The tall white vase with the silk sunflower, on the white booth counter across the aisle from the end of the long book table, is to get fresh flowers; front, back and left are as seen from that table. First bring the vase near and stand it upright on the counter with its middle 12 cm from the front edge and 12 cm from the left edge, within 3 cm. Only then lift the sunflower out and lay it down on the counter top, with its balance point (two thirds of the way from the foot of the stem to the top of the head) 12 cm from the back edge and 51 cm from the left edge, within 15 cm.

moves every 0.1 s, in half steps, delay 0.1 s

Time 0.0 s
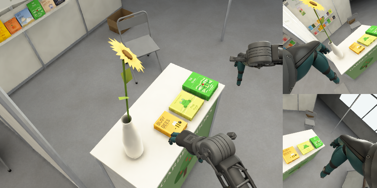C551 R588692428495600496520505598096t515488623i521606624m504606625r487607622e673669409 L526701347501600504566503425096t515512623i521394624m504394625r487393622e579690252

hold
R499506502501500503500
R498514505502502505500e509500515 L503500499
R496526514502502510500e514504532 L506500496
R494542524504504515500e519510552 L507500494
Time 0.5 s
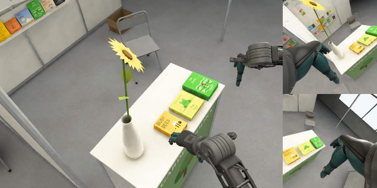C551 R588694429493600497521504598096t515488623i521606624m504606625r487607622e674669410 L526701346501600504566503425096t515512623i521394624m504394625r487393622e579690252

R491560531508506521500e523518571 L510500493
R487576538512508527500e525522577 L512500492
R486586542512508532500e525526577 L513500490
R485590544511508533500e521534577 L514500489
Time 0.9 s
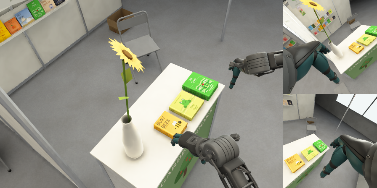C551 R585707436476597505525501597096t515488623i521606624m504606625r487607622e679672423 L528701345501600504566503425096t515512623i521394624m504394625r487393622e580691250

R484592546511510533500e513540574 L516500489
R483592547511510533500e506546570 L516500489
R483592547511510533500e503540558 L516500489
R484594546511510533500 L516498489
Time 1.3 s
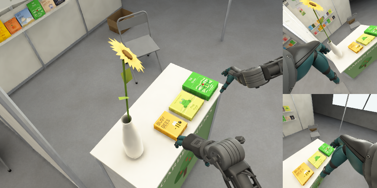C551 R581726446455588515531500595096t515488623i521606624m504606625r487607622e682680438 L531701343500600504566503425096t515512623i521394624m504394625r487393622e581692248

R485594544512510532500e494540543 L516500489
R485590544512508532500e487550544 L513500490
R485580539511508529500 L512500492
R487566534508508526500 L512500492
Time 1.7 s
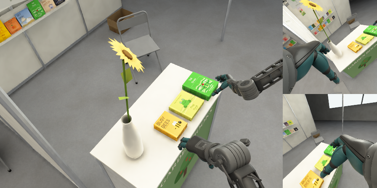C551 R577743454439576524536499593096t515488623i521606624m504606625r487607622e681688448 L534701341500600504566503425096t515512623i521394624m504394625r487393622e582693245

R491550525507506518500e484534526 L508500492
R495534517503504512500e490536526 L504500495
R496518509502502505500e495524517
R498506504501500503500
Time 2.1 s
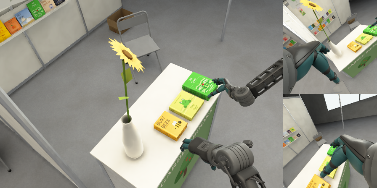C551 R575754460430565530540500591096t515488623i521606624m504606625r487607622e678696453 L536701339500600504566503425096t515512623i521394624m504394625r487393622e582694244

hold
hold
hold
B502500504
B509500515
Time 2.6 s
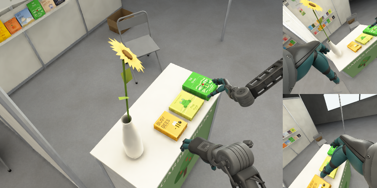C551 R575754460430564531540500592096t515488623i521606624m504606625r487607622e678697454 L536701339501600504566503425096t515512623i521394624m504394625r487393622e582694244

B518500530
B528499545
L500498500 B535497557
B541496567
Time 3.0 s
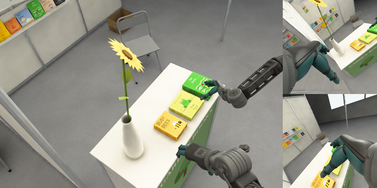C551 R561754456428564525533500594096t515488623i521606624m504606625r487607622e664697458 L531701333500600504571503430096t515512623i521394624m504394625r487393622e584694241

B544494573
B545492575
B544489574
B541487570
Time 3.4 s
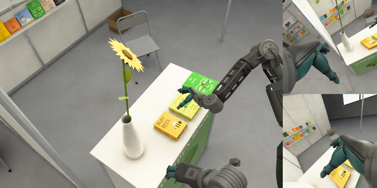C551 R529754445424564512516500599096t515488623i521606624m504606625r487607622e625697466 L522701318499600504582503444096t515512623i521394624m504394625r487393622e591694237

B536487562
B528488551
B520490538
B512494524
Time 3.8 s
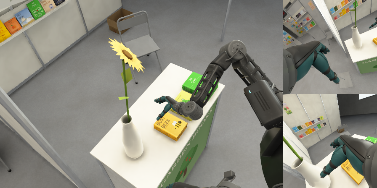C551 R496754428424564496495500600096t515488623i521606624m504606625r487607622e591697469 L516701303498600504592503462096t515512623i521394624m504394625r487393622e600694238

hold
hold
hold
hold
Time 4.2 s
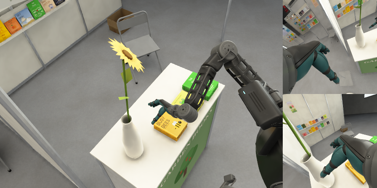C551 R491754424424564493491500600096t515488623i521606624m504606625r487607622e584697469 L516701299499600504594503466096t515512623i521394624m504394625r487393622e602694238

hold
R492504499t500502501i500498501m500498500r500498500
R481508498t500505501i500495501m500495500r500495500
R467514496t500504501
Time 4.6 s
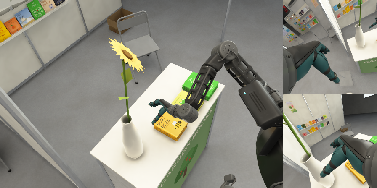C551 R491754424424564493491500600096t515488623i521606624m504606625r487607622e584697468 L516701299499600504594503466096t515512623i521394624m504394625r487393622e602694238

R452520494t500504501i500498501m500499500r500496500
R438528492t500508501i500497501m500499500
R432530492t500501500i500499500m500498500
R430528491
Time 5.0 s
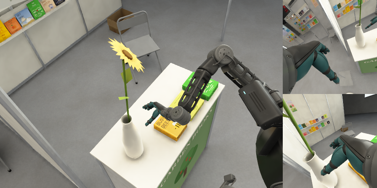C551 R483758423424564493491500600094t515493624i521601625m504602625r488601622e578700464 L516701299499600504594503466096t515512623i521394624m504394625r487393622e602694238

R434524491
R442520492
R448514494
R454506495
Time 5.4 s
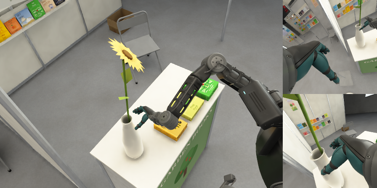C551 R467764422424565493491500600091t515494624i521600625m504600625r488601622e570706457 L516701299499600504594503466096t515512623i521394624m504394625r487393622e602694239

R459504495
R464502497
R470502498
R478502499
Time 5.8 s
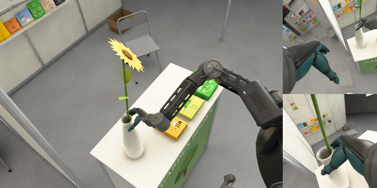C551 R458765421424565493491500600091t515494624i521600625m504600625r488601622e565709452 L516701299499600504594503466096t515512623i521394624m504394625r487393622e602694238

R486502498
hold
hold
hold
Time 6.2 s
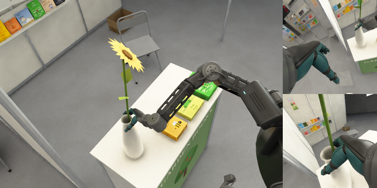C551 R455766420424564493491500600091t515494624i521600625m504600625r488601622e564711450 L516701299499600504594503466096t515512623i521394624m504394625r487393622e602694238

hold
Rt500506500i500495500m500495500r500495500
hold
Ri500495500m500495500r500495500
Rt500505500i500496500m500495500r500495500
Rt500505500i500495500m500495500r500495500
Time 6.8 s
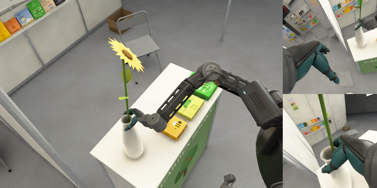C551 R455766420424564493491500600081t515499624i521595625m504595625r488596622e564711451 L516701299499600504594503466096t515512623i521394624m504394625r487393622e602694238

Rt500505500i500495500m500495500r500495500
Rt500505500i500496500m500495500r500495500
Rt500505500i500495500m500495500r500495500
Rt500505500i500495500m500495500r500495500
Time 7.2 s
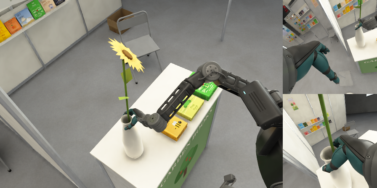C551 R455766420424564493491500600069t515505624i521589625m504589625r488590622e564711451 L516701299499600504594503466096t515512623i521394624m504394625r487393622e602694238

Rt500505500i500495500m500495500r500495500
Rt500504500i500495500m500495500r500495500
Rt500504500i500495500m500495500r500495500
Rt500504500i500495500m500495500r500495500
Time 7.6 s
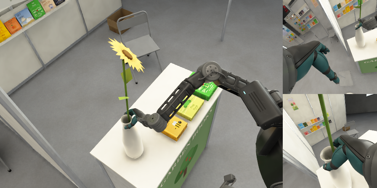C551 R455766420424564493491500600058t515511624i521583625m504583625r488583622e564711451 L516701299499600504594503466096t515512623i521394624m504394625r487393622e602694238

Rt500504500i500495500m500499500r500495500
Rt500499500i500495500r500499500
Ri500495500m500501500r500501500
Rt500506500i500497500m500498500r500499500
Rt501519498i500491499m500494499r500498500
Rt502529494i500485497m500491498r500496499
Rt502530493i499483496m500490498r500495499
Rt502530493i499481496m500488498
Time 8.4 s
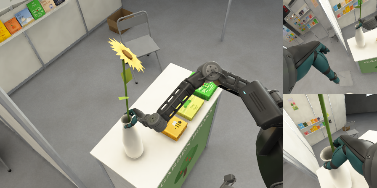C551 R455766420424564493491500600048t516515624i521576626m504581625r487580621e564711451 L516701299499600504594503466096t515512623i521394624m504394625r487393622e602694238

Rt501530493
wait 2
R500496500
R500492500499500497500
R501484498e504488495
R502476496499500497500
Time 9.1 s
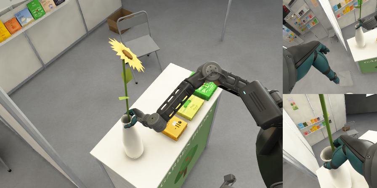C551 R455766421424565493491500600048t516515625i521575625m504580625r487579621e564711450 L516701299499600504594503466096t515512623i521394624m504394625r487393622e602694238

R505468493499498497500
R507462488501496498500
R515466476500494500500
R524466465500492500500t506530493
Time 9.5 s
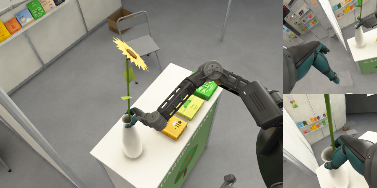C551 R456762419426567492489501599047t512515624i520575625m503580626r487580621e565708450 L516701299499600504594503466096t515512623i521394624m504394625r487393622e602694239

R533472455500490500500
R535480450498490499500
R538490443498488499500
R539492441500488500500t506531492r501495500
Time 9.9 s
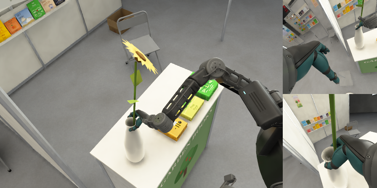C551 R461758411427567488484501599047t513515624i520575625m503580626r487579621e567705450 L516701299499600504594503466096t515512623i521394624m504394625r487393622e602694239

R538496445500488500500
R533498449500488500500
R530500456500490500500
R524504465500492500500t507530493m501488497
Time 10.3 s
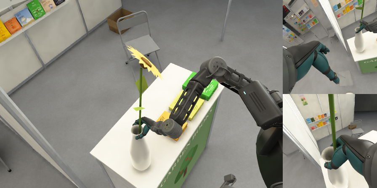C551 R470758398428567480475502597047t513516624i520575626m503580626r487579622e568702449 L516701299499600504594503466096t515512623i521394624m504394625r487393622e602694239

R517506477
R508506486500496500500
R505502493
R503500499
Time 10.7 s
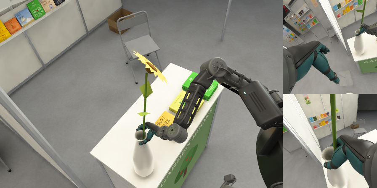C551 R474761392429567477471502596047t515515624i520575626m503580626r487579622e567702447 L516701299499600504594503466096t515512623i521394624m504394625r487393622e602694239

hold
R499496502
hold
hold
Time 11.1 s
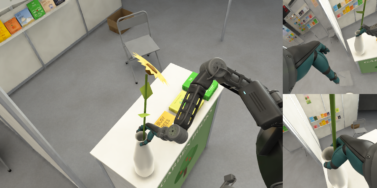C551 R474762391429567477470502595047t515516624i520575626m504580626r487579622e567703447 L516701299499600504594503466096t515512623i521394624m504394625r487393622e602694239

hold
hold
R499490502
hold
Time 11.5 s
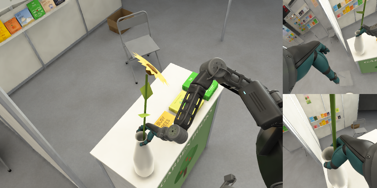C551 R474762391429567477470502595047t515516624i520575625m504580626r487579622e567703447 L516701299499600504594503466096t515512623i521394624m504394625r487393622e602694238

hold
R500492500
hold
hold
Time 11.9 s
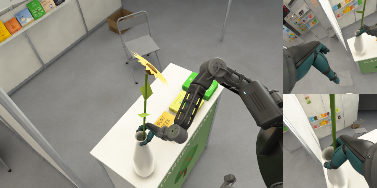C551 R474762391429567477470502595047t515516624i520575626m504580626r487579622e567703447 L516701299499600504594503466096t515512623i521394624m504394625r487393622e602694238

Rt504530493r500495499
R499494502
R499500502
R499504502
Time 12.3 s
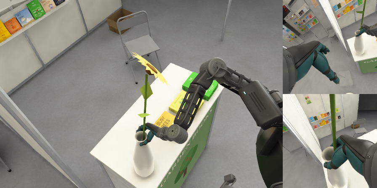C551 R474762391429567477470502595047t515515624i520575625m504580626r487578622e567703447 L516701299499600504594503466096t515512623i521394624m504394625r487393622e602694238

R500506500e499498493
R500504500
R500502500
R500504500
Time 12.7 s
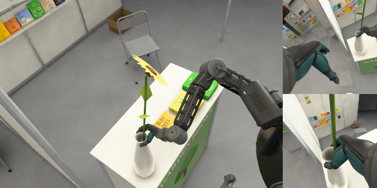C551 R474764391429567477470502595047t515516624i520575625m504580626r487579622e567703446 L516701299499600504594503466096t515512623i521394624m504394625r487393622e602694238

R502508501
R502512501
R502494501
hold
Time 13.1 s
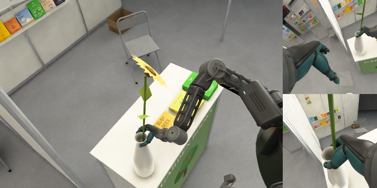C551 R474765391429566477470501595047t516515625i521575626m504579626r487578621e566703446 L516701299499600504594503466096t515512623i521394624m504394625r487393622e602694238

hold
R500494500
hold
hold
hold
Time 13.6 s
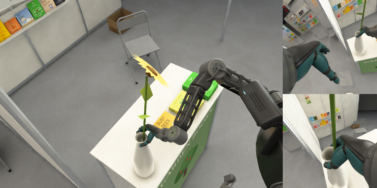C551 R474764391429567477470501595047t516515624i521575626m504579626r487578621e567703446 L516701299499600504594503466096t515512623i521394624m504394625r487393622e602694238

R502494501500500500500
hold
R500494500t503530492r501496500
hold
R498500499t502523495i500487497m500492497r501497500
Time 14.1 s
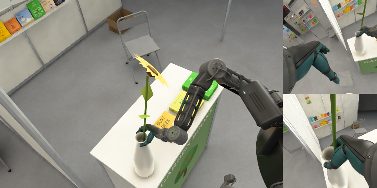C551 R474764391429567477470501595047t515516624i521575626m504579626r487578622e567703446 L516701299499600504594503466096t515512623i521394624m504394625r487393622e602694239

Rt501508499i500496499m500497499r500499500
Rt500499500i500501500m500501500r500501500
Rt500497500i500503500m500503500r500503500
Rt500496500i500505500m500505500r500505500
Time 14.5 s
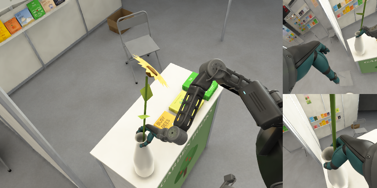C551 R474764391429567477470501595050t515513624i521576625m504581626r487579622e566703446 L516701299499600504594503466096t515512623i521394624m504394625r487393622e602694239

Rt500485500i500519500m500516500r500516500
Rt500485499i500516500m500511500r500512500
Rt500487499i500510500
Rt500498500
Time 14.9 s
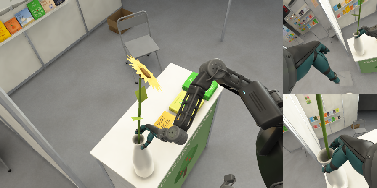C551 R474764391429567477470501595079t515499624i521593626m503594626r487593622e567703446 L516701299499600504594503466096t515512623i521394624m504394625r487393622e602694238

Rt500503501
hold
Rt500503500
hold
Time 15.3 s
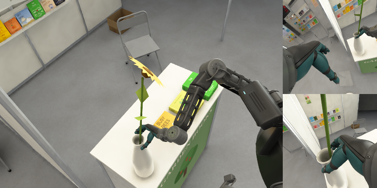C551 R474764391429567477470501595079t515499625i521593626m503593626r487593622e567703446 L516701299499600504594503466096t515512623i521394624m504394625r487393622e602694238

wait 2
R505498502
R515496506
R530490511
R543486512
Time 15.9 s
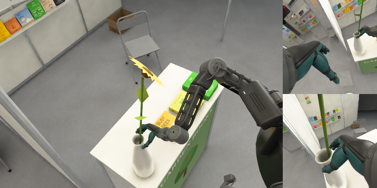C551 R476764392429567477470501595077t515501624i521593626m503593626r487593622e567703447 L516701299499600504594503466096t515512623i521394624m504394625r487393622e602694238

R552482516
R552482516
R542486514
R527492508
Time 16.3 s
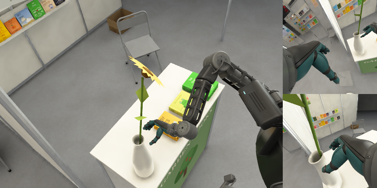C551 R486760395429567477470501595077t515501624i521593626m503593626r487593622e572699453 L516701300499600504594503466096t515512623i521394624m504394625r487393622e602694238

R511496505
hold
R500500500
hold
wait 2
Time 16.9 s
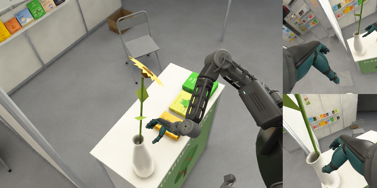C551 R489759396429567477470501595077t515501624i521593626m503593626r487593622e574698455 L516701299499600504594503466096t515512623i521394624m504394625r487393622e602694238

R500502500
hold
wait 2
R502496501498502504500t500512500i500490500m501488500r500488500
R504492502497504507500
